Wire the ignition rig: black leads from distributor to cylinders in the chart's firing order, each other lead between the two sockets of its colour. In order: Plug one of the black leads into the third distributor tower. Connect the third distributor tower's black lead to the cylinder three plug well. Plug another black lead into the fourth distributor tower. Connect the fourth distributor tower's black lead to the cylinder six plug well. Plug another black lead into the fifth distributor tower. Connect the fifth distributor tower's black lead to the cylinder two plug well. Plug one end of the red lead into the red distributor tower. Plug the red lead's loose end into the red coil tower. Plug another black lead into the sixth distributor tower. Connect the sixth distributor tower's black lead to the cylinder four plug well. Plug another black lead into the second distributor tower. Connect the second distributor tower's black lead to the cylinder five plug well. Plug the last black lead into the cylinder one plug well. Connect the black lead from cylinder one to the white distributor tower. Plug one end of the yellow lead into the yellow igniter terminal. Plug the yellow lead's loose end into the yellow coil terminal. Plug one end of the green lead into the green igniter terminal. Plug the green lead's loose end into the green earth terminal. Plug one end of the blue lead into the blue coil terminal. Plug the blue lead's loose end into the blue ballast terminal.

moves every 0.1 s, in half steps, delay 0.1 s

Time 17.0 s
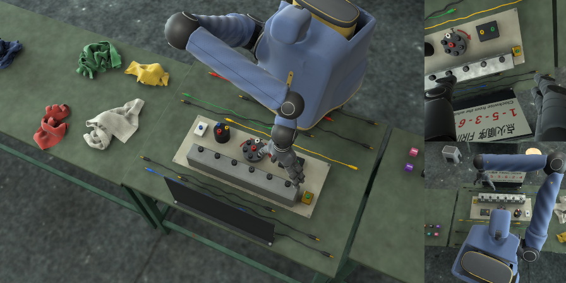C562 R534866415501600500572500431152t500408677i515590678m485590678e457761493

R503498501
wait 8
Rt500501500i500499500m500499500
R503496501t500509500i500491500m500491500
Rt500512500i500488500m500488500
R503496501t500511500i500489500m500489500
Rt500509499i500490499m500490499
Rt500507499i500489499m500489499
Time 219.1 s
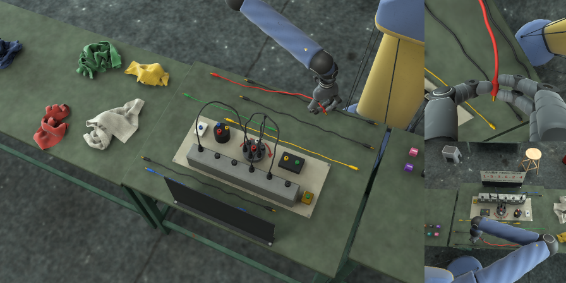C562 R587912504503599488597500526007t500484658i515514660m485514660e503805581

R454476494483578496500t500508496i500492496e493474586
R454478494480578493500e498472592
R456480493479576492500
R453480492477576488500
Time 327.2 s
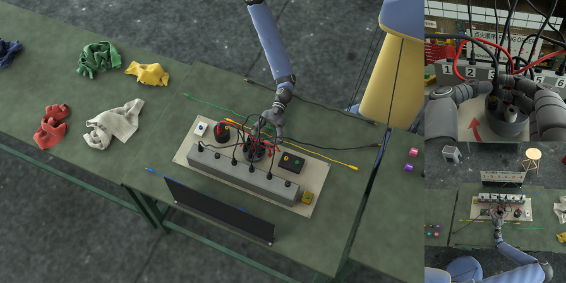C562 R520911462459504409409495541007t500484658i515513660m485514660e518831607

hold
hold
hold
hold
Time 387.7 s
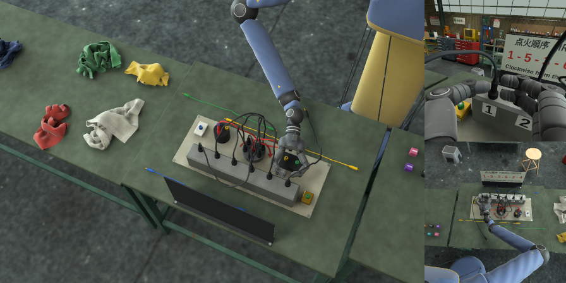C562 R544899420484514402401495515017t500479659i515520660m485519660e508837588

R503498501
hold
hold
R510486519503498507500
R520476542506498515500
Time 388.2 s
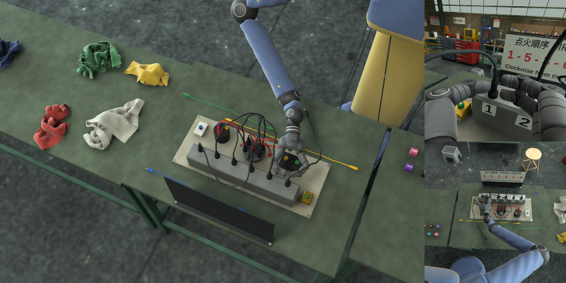C562 R544899420484514402401494515017t500479659i515520660m485519660e508836589

R529466564507496521500e483466542
R535460577510494528500e480458550
R535456578518490547500e480450554
R535460578524486562500e479446552
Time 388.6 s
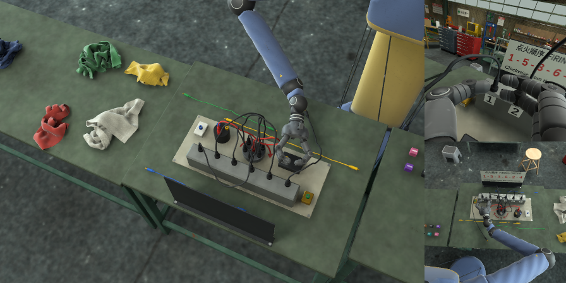C562 R550892435484519403404473511017t500479659i515520660m485519660e504828599

R530470566527482569500e480446541
R524480553529478573500e484452533
R522484541529476573500e485454526
R517486536528474571500e487456521
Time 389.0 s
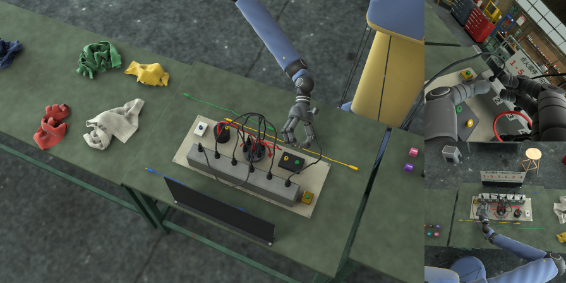C562 R556887448484531406431428488017t500479659i515520660m485519660e500818606

R517490534530472570500e487456521
R516490532531470567500e488456518
R517490530531466567500e487454516
R514494529530464566500e488456514
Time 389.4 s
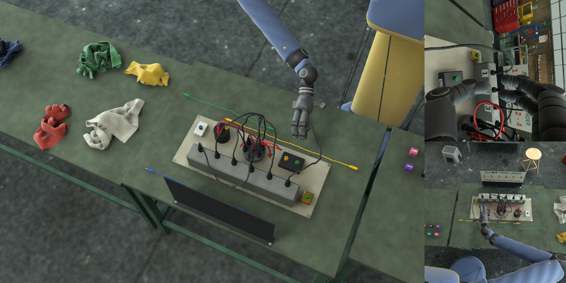C562 R559886456484543411482410460017t500479659i515520660m485519660e498810609

R514494527529462564500e490458513
R514492527529460564500e491458508
R513496525528458562500
R515498524529456559500
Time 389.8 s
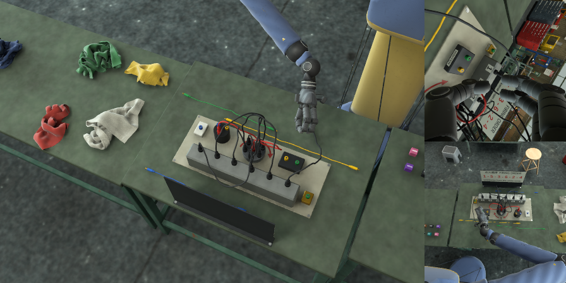C562 R561885462485554417539426445017t500479659i515519660m485519660e496803610

R513498525529454557500
R512498523529454557500
R512500523530452555500e489462483
R512502523530448555500e488460477
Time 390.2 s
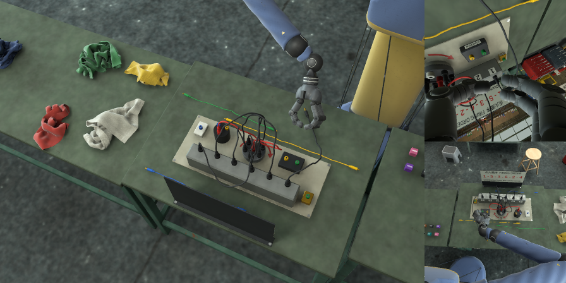C562 R563886468486565425582465455017t500479659i515519660m485519660e494796608

R511502526531446552500
R511504526530446550500
R510506524529444548500
R513508525530442546500
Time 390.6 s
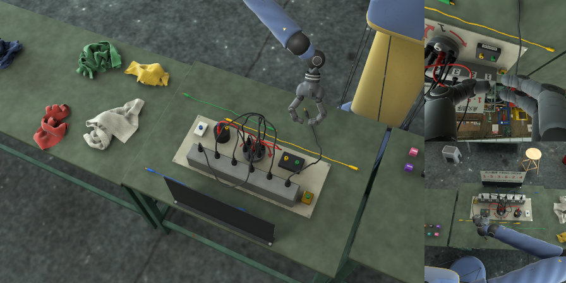C562 R565887473487574434599510491017t500479659i515519660m485519660e493791602

R511510526530440544500e494472455
R510510524529440542500
R512512523529438542500
R514514527530436540500
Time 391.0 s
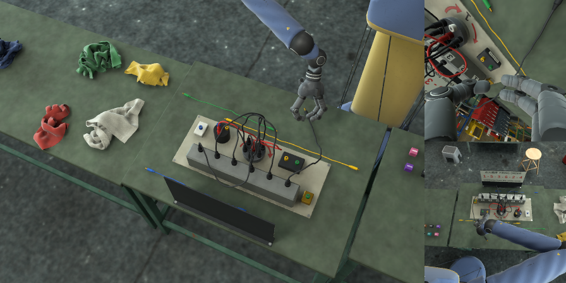C562 R567890479488583445583539540017t500479659i515519660m485519660e491786592

R511514526528434536500
R511516526529434533500e498482455
R511518526529434531500e499484452
R511520526529432531500e501492456
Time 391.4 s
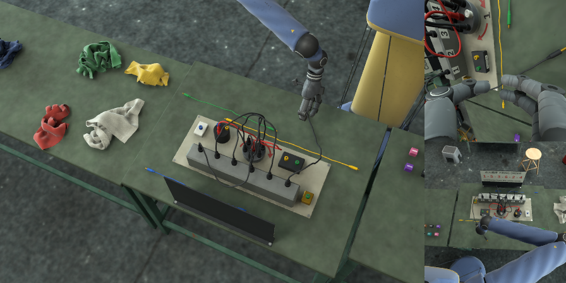C562 R568894485489590457539544581017t500479659i515519660m485519660e491784582

R509520527527430528500e503492466
R510522528526430526500e503494466
R510524528525430524500e502500469
R509524527526428520500e502498475
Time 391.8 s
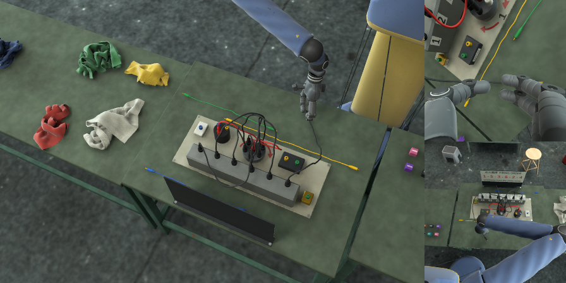C562 R569899492489595469482529594017t500479659i515519660m485519660e492783573

R507526527527426517500e503500477
R507526527526424515500e505502476
R507528527525426513500e503506477
R510530528524426511500e504508474
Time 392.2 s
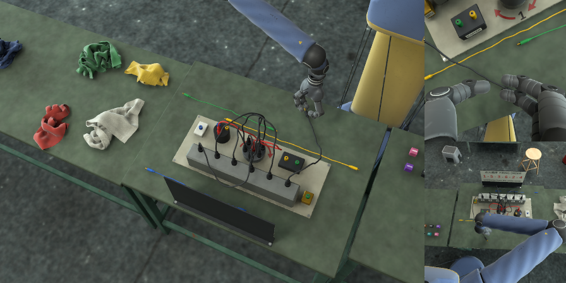C562 R570906498491598482431507572017t500479659i515519660m485519660e493783566

R510532528525424507500e505506476
R507532527524424505500
R507536527523424503500
R507542527522426501500
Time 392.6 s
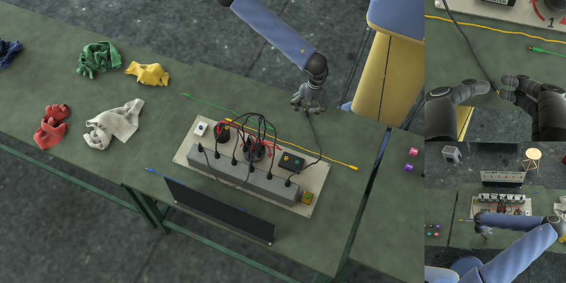C562 R572914504492600495403493522017t500479659i515519660m485519660e494786559

R506552524519438498500
R504560516514454498500e508530483
R504558509508474499500e505528491
R503546503502490499500e504524500
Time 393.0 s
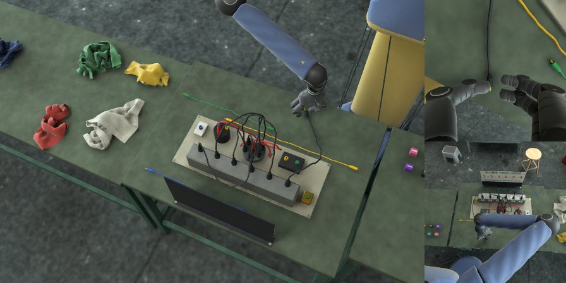C562 R572926509493600505403494479017t500479659i515519660m485519660e497792554

R503524501
R503504501
hold
hold
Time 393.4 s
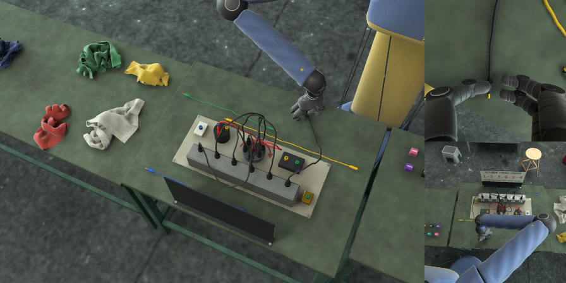C562 R572931509493600505403495476017t500479659i515519660m485519660e497794553

hold
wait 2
R502498499
hold
hold
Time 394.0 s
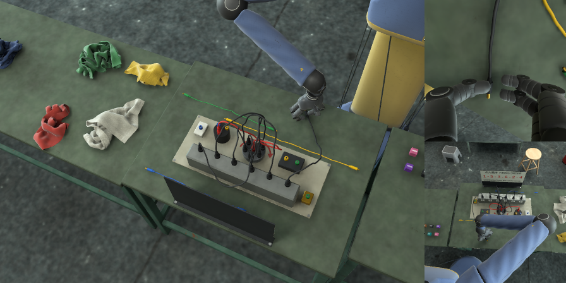C562 R572931509493600505403494477017t500479659i515519660m485519660e497794553

hold
R504498500
R507500501500502500500
R510502502500504500500
R510504504502504499500
R510504504502504499500
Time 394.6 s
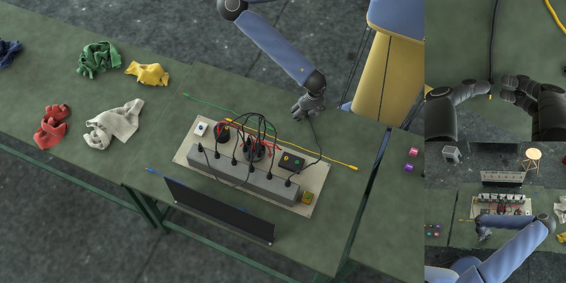C562 R573932509493600505402495478017t500479659i515519660m485519660e498795553

R510504502500504500500
R508504503
R504504505
R501504506
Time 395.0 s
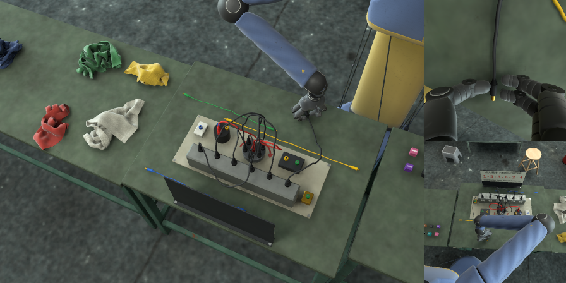C562 R575934510494600506402495481017t500479659i515519660m485519660e498796552

R501504508
R501504508
R501506506
R501506506
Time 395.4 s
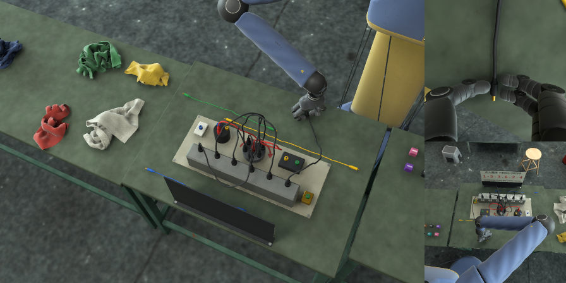C562 R574935511494600506402495480017t500479659i515519660m485519660e498797554

R501504508
R501504508
R501506508
R503496501
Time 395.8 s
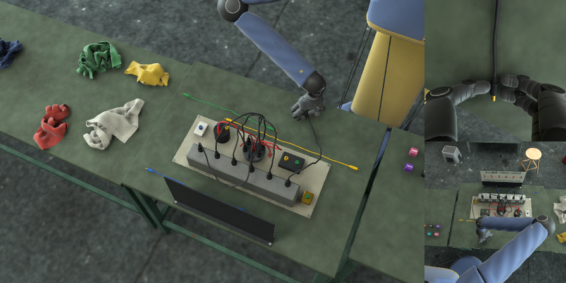C562 R574937512494600506402495480017t500480658i515519659m485519660e497798555

R504496498i500500501
hold
hold
hold
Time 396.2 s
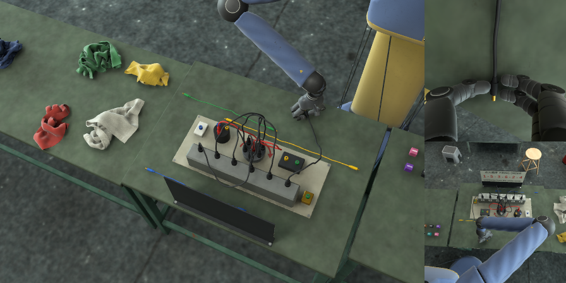C562 R574937512494600506402495480017t500480658i515519660m485519660e498798555

hold
R503500501
hold
Rt500499501
R502502499
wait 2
R503500501t500504501i500495501m500495500
R503498501
Rt500504500i500495500m500495500
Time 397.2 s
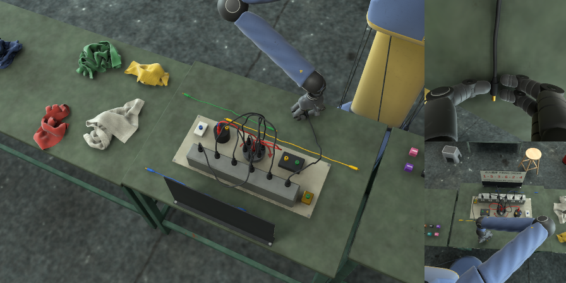C562 R574936512494600506402495480011t500482659i515516660m485516660e497798555

Rt500498500i500495500m500498500
Rt500500499i500499499m500498499
Rt500504497i500497498m500496497
Rt500509496i500495497m500494497
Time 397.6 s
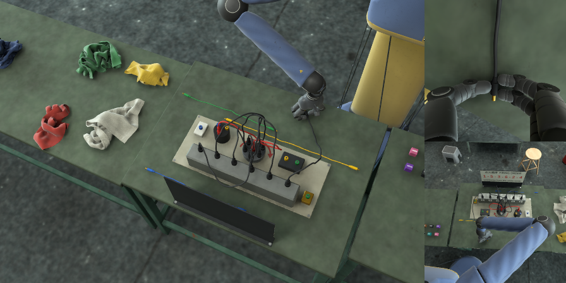C562 R574937512494600506402495480010t500482658i515514660m485515660e498798555

Rt500509496i500494497m500494497
Rm500493497
Ri500493497
R503494501500502500500t500508496
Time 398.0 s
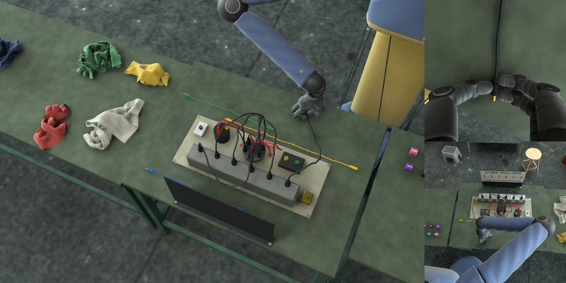C562 R574937512494600506402495480007t500484658i515514659m485514660e498798555

R503476501499512503500m500493497
R502456499497524503500
R502444499493538503500
R499440498491550504500
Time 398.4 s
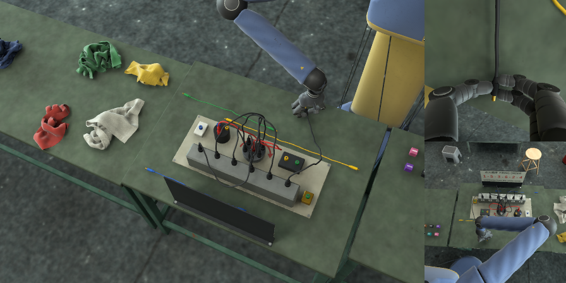C562 R574929512493600504400493499007t500484658i515513660m485514660e496794557

R494446496487562505500e488472529
R491458493484572504500e490476533
R488466492482576503500
R486470493481578502500
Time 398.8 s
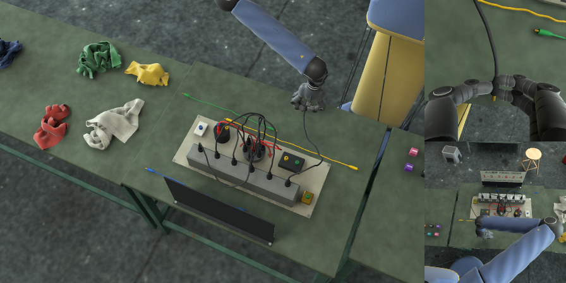C562 R571919511491600497414494550007t500484658i515513660m485514660e494789563

R486472493480576500500
R486474493478576500500
R488476492478576499500e494494542
R486476493476576495500e492488549
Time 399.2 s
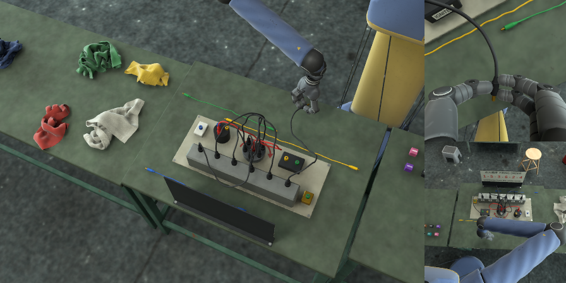C562 R567914509487598487456506590007t500484658i515513660m485514660e493788571

R485476491475576493500e493492555
R486478493476576490500e497498555
R486478493474574489500e497496560
R486482493473574488500
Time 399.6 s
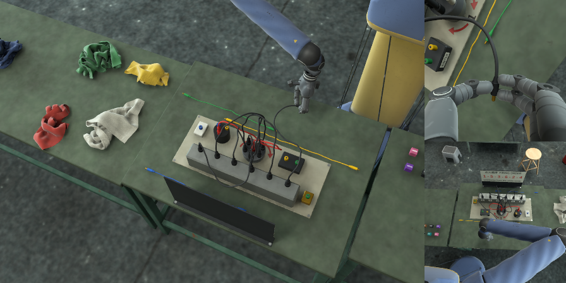C562 R563909506484596477513525596007t500484658i515514660m485514660e492787581

R487480490472572486500
R487480490471572484500
R486480493472572481500
R486480493472572479500e501496569
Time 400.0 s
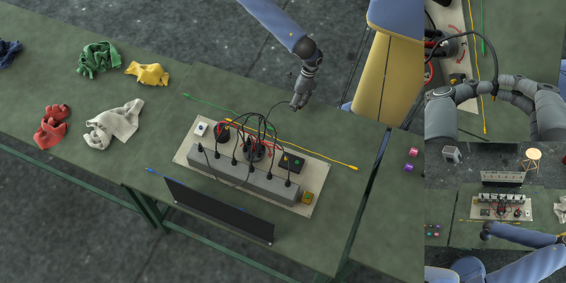C562 R559905504480593468564537567007t500484658i515514660m485514660e491788592

R485482491469570478500e504494572
R487484490468568477500e507498577
R486484493468568475500e509500583
R485482491467566473500e512498584
